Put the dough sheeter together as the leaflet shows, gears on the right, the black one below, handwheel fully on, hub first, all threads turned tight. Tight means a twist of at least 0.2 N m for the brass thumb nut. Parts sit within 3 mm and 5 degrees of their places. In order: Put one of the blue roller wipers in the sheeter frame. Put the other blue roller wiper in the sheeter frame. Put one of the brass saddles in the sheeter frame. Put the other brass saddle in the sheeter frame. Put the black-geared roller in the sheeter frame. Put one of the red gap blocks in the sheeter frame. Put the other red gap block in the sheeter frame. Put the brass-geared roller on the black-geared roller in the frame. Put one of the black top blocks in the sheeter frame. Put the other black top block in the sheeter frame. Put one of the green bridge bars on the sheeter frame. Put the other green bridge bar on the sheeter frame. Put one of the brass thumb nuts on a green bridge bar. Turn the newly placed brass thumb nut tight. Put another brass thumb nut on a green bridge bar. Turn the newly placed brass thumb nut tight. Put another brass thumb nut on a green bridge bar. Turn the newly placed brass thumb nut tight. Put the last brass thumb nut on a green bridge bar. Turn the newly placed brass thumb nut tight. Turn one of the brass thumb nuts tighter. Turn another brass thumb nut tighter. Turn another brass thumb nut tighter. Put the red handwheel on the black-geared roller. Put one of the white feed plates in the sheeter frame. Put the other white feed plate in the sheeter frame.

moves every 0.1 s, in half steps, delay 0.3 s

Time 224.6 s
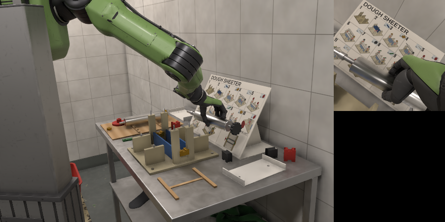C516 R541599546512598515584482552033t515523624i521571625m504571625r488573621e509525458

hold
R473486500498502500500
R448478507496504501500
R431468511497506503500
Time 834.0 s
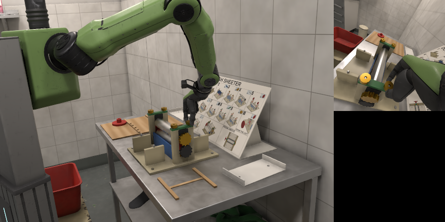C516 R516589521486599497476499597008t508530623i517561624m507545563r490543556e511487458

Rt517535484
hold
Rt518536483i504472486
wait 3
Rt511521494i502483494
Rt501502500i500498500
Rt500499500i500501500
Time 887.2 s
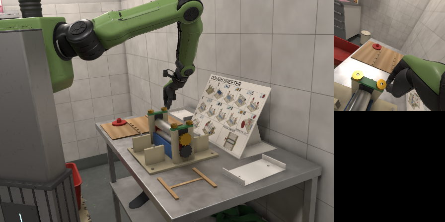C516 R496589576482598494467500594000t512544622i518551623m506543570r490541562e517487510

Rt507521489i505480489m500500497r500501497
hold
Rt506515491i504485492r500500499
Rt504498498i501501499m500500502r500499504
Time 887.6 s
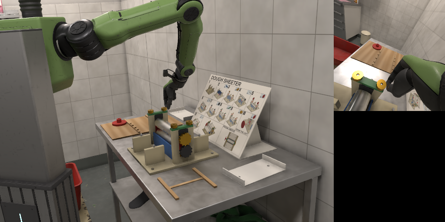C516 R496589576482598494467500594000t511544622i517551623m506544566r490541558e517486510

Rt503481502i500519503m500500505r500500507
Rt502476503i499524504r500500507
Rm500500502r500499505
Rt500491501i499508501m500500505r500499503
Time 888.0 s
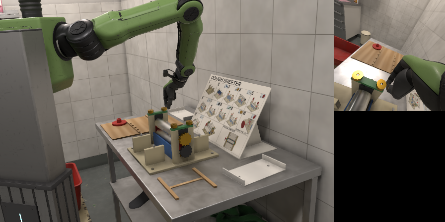C516 R496589576482598494467500594000t513539621i517555623m506544567r490541561e517486510

Ri499501500
Rt501501500
Ri500499499
Ri500498499
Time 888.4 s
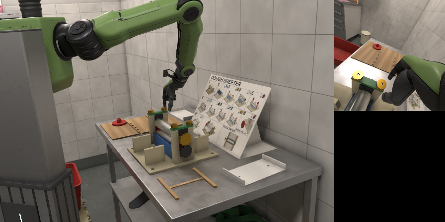C516 R496589576482598494467500594024t514520624i516574626m506543573r490540566e517486510

Rt500501501
hold
hold
Rt500501500i499499500
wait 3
R499498496
hold
hold
R499496496
R499486496e498488502
R499474496e498474502
R499468494e500468502
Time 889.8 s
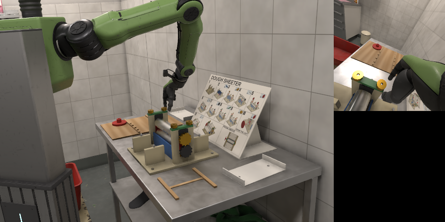C516 R496589576482598494466500594021t515522624i515572625m506544574r490540566e517486510

R499472494e500474502
hold
hold
hold
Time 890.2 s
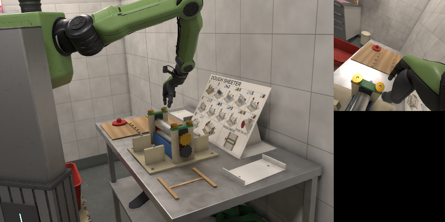C516 R496583576482598494466500594021t515522624i515572625m506544574r490540566e517481510

hold
hold
R489490498502490498500t500499500i500501500
R481484498503480497500
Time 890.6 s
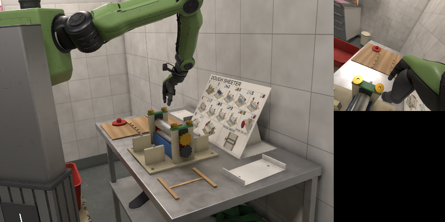C516 R496583576482598493467500594021t515522624i515572625m506544574r490540566e517480510

R474486495505474495500
R469490490507468492500
R466494485507466492500
R467498480507466492500
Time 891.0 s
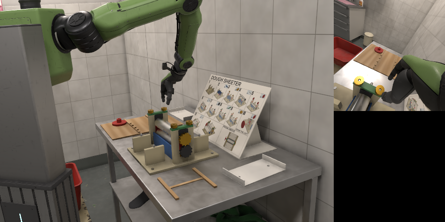C516 R493581576484599493457499590022t515521624i515573625m506544574r490540566e516478512

R469502478505464493500
R471502480505464493500
R471502480507466492500
R473504479507466494500
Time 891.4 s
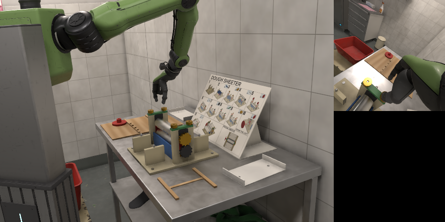C516 R487580574491599495438498579022t515521624i515573625m506544574r490540566e515476514

R475506477505470495500
R477508476503474497500
R481506479502480498500
R486506484502486498500
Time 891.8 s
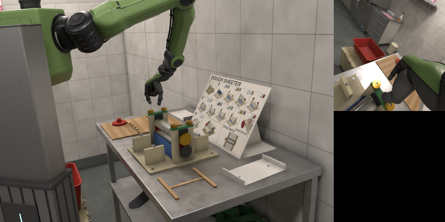C516 R481581570497600498420499559022t515521624i515573625m506544574r490540566e514475518

hold
R499500494
hold
hold
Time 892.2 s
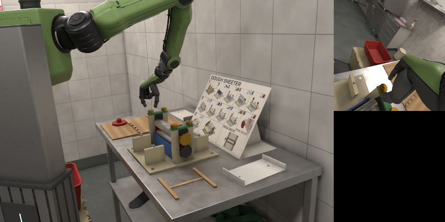C516 R477583567500600500411500545022t515521624i515573625m506544574r490540566e513474521

R499504496
R499516496e500518500
R499526496e500528500
R502528498e500530500
R502518498e500520500
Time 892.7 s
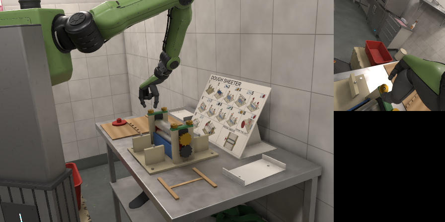C516 R477584567500600500411500545022t515521624i515573625m506544574r490540566e513476521

hold
hold
hold
R499498496
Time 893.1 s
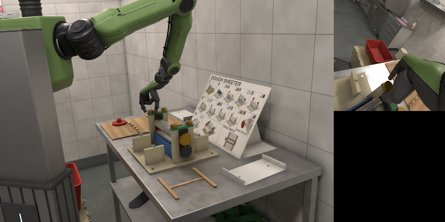C516 R477589567500600500411500546022t515521624i515573625m506544574r490540566e513480521

Rt500501500i500499500
R501498496502496500500t501504499i501496499
R501500496504490499500t501508499i501492499m500500498r500500498
R501500494504486499500t500500501i500499500m499500500r499500500
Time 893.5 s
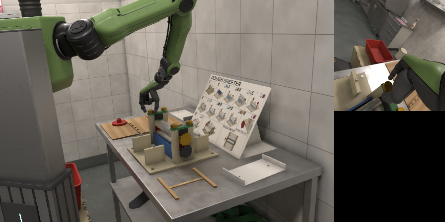C516 R477589567500600500411500546022t515521624i515573625m506544574r490540566e513480521

R499498494504484499500t500498501m500500501r500500501
R499498496503484497500t499496501i499504501m500500501r500500501
R501500496503486497500t500499500
R499500496506486499500i500501500
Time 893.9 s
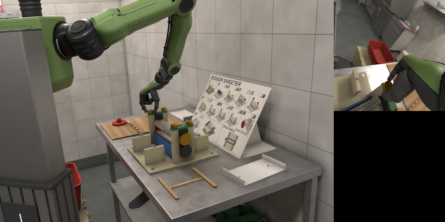C516 R477589566500600502408500538017t515524624i516569625m506543573r490540565e513480522

R499498494506486499500
R501498494504490499500
hold
R499500496500498500500
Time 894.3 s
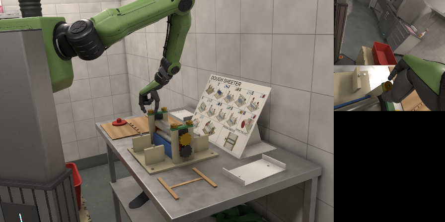C516 R477589566502600506404500526020t515523625i515571625m506544574r490540566e512479523

hold
Rt500502500i500499500
Rt500510500i500491500
Rt500512500i500488500
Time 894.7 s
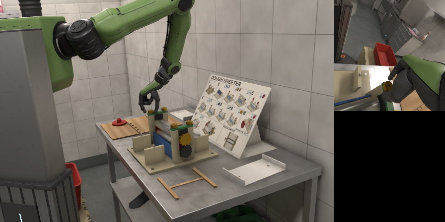C516 R477589566502600507403500524020t515523625i515571625m506544574r490540566e512479524

Rt500503500i500493500
Rt501509497i501495498m500500499r500500499
Rt502523491i503482492m500500497r500500497
Rt504534485i505472486
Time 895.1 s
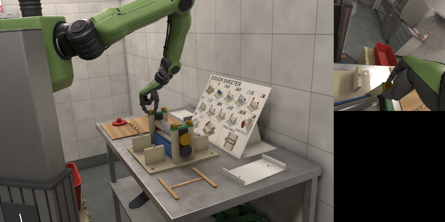C516 R477589566502600507403500524011t515528626i515564626m506543574r490540566e512479524

Rt504534485i505472486m500500497r500500497
Rt505536484i506469485m500500497r500500497
Rm500500497
Rm500500497r500500497
hold
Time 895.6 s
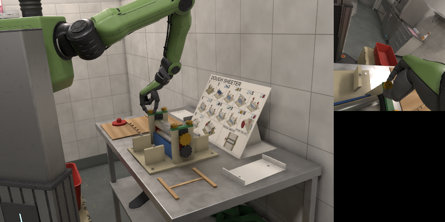C516 R477589566502600507403500524009t514530624i516562624m506544571r490540563e512479524

R498496498498506500500t506536484i506470485m500500497r500501497
R498496500496516501500
R496496501494522501500m500500497r500501498
R496496501493524504500
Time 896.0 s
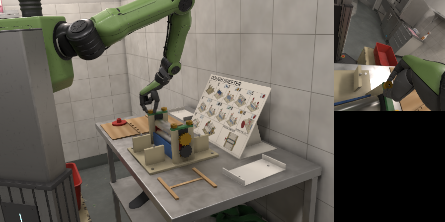C516 R477589566502600506403500526009t514529624i515562624m507544567r490541559e512479524

R498496500493524504500
R498496502493524504500t509537484m500501498r500501499
R498496502493524504500
R498496502493524504500t512537484i505471486r500501499
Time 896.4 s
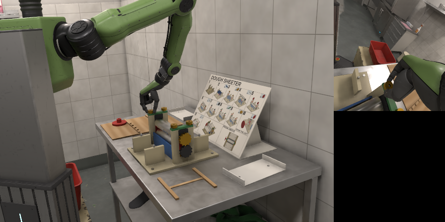C516 R477589566500600500409500541009t511529624i516562624m507544564r490541557e513480522

R500496502493524504500
R500496502493524506500t515537483
R501496504493524506500
R503496505495524505500
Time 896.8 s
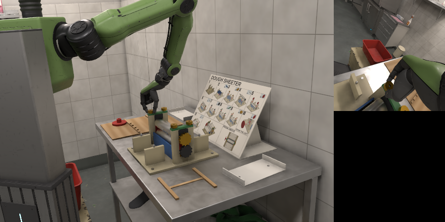C516 R477589566496600494417500556009t508529624i517561624m507545562r490543556e513481520

R506496507495524507500
R506496507493524508500
R506496507495518505500
R506496509498510500500t504534484i505472486
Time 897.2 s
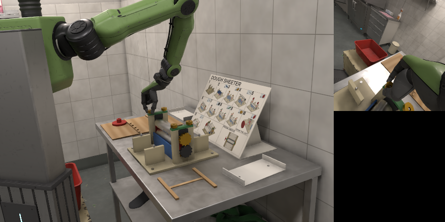C516 R476589566491599491426499567008t515530624i516560624m507545562r490543556e514482518

Rt496513494i505475487
hold
Rt495512494i505478488
Rt494510496i504479490
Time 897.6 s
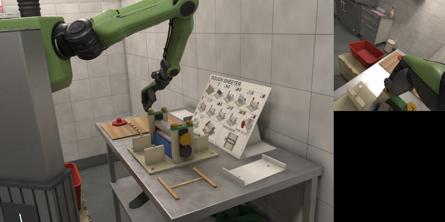C516 R475589566487598488432500574000t525552617i517553622m507545562r490543556e515483516

R513500505t494506498i504482492
Rt493504499i503484494
Rt490483506i499504502m500499512r500498510
Ri499504502
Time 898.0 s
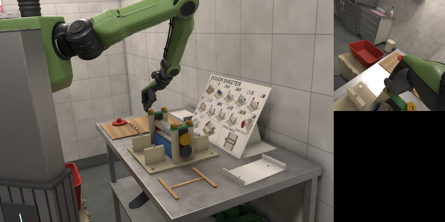C516 R475588566486598488433500574000t525552618i516555623m507545562r490543556e515483516

R503502497500500500500t491483505i499504502
Rt490483506r500500503
Rt489481506i500499500
Rt489480506
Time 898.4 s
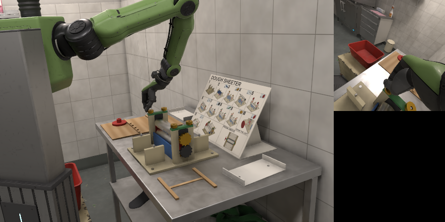C516 R475588566486598488433500574000t524550619i516559626m507543573r490541565e515483516

Rt488477506i500499499
Rt487475506
Rt487473506
Rt486469505i500501500
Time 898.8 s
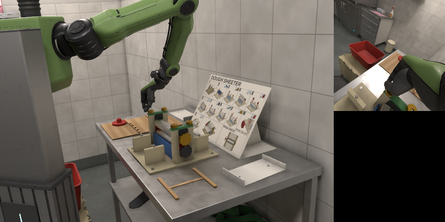C516 R474588566486598487432500574000t520547620i516559626m507544574r490541566e515482516

Rt486458503i499510500
Rt486451500i500512500
Rt486452500i500510500
Ri500505500
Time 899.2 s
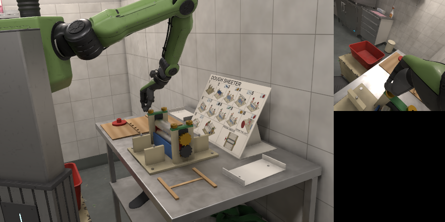C516 R473587566486598487432500574000t518545622i516560625m507544574r490541566e515482517

Rt501505500
Rt506521501
Rt507522501
R495496497t506512500
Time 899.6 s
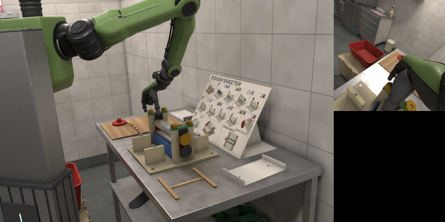C516 R476589566486598488433500574045t505498623i515571625m507544574r490541566e515483516

R501498496t504505500
hold
hold
hold
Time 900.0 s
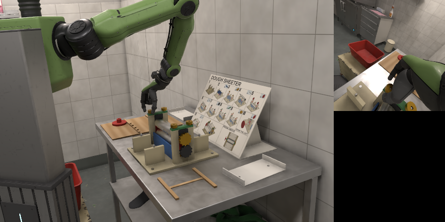C516 R475588566486598488433500574021t514521625i515571625m507544574r490541566e515483516

hold
R499492496e500494500
R501478496e500480500
R501462496e500464500
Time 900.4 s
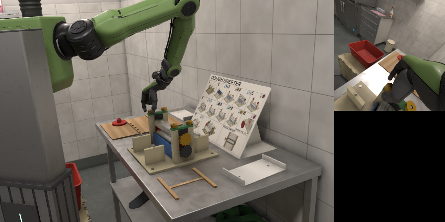C516 R475589566486598488433500574021t515522624i515571625m507544574r490541566e515483516

R501450496e500454500
R499448496e500454500
R501452494e500456500
R501462494e500462500
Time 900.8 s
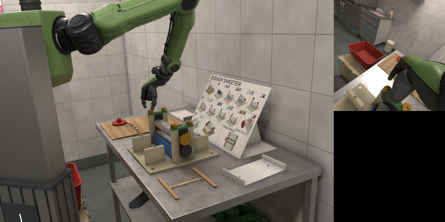C516 R476583566486598488433500574021t515522624i515571625m507544574r490541566e515478516

R501480494
R501494496
hold
hold
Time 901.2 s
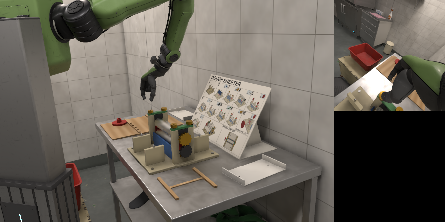C516 R476574566486598488433500574021t515522624i515571625m507544574r490541566e515468516

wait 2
Rt500495501i500507501m499500507
Rt500484502i502517502m498507527
Rt500473500i505526500m497531545
Rt500472497i506525497m499555541
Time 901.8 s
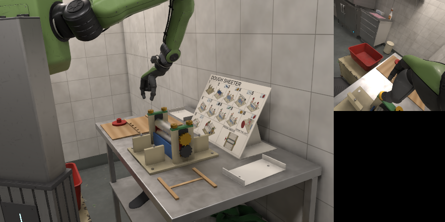C516 R476574566486598488433500574021t515522625i515572626m507544574r490541566e515468516

Ri506517497m501550522
Rm503533504
Rm502514499
hold
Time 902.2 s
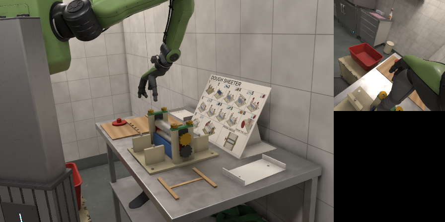C516 R476574566486598488433500574084t515493624i521601625m504584625r490541566e515468516

hold
B500500506
B500500516
B500500529
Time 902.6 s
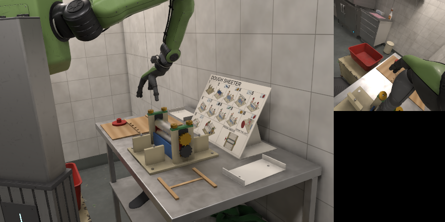C516 R476574566486598488433500574096t515488623i523606624m506606625r490541566e515468516

B500500541
R498498498 B500500551
B500500560
B500500567
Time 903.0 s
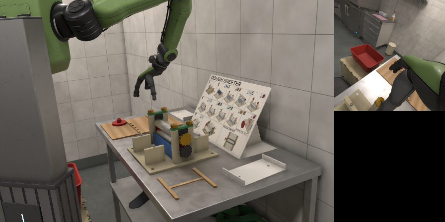C516 R470574573487598487427500568096t515488623i523606624m506606625r490541566e513468526

B500500572
B500500575
B500500576
B500500575
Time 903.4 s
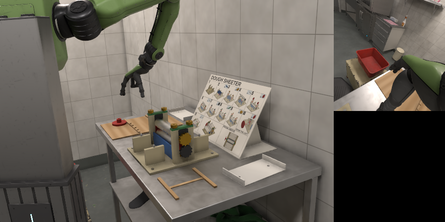C516 R452573587490598484415500553096t515488623i523606624m506606625r490541566e504468550

B500500573
B500500568
B500500560
B500500552
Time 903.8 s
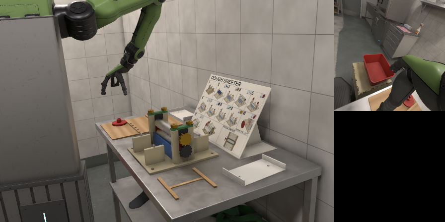C516 R431573597494598483406500534096t515488623i523606624m506606625r490541566e492467569

B500500542
B500500531
B500500518
R503500497
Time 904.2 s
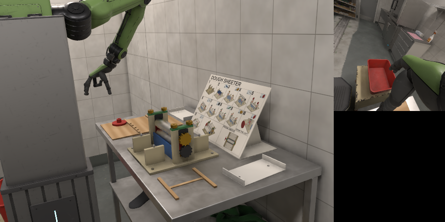C516 R412573603497598482401500517096t515488623i523606624m506606625r490541566e476467586

hold
hold
hold
hold
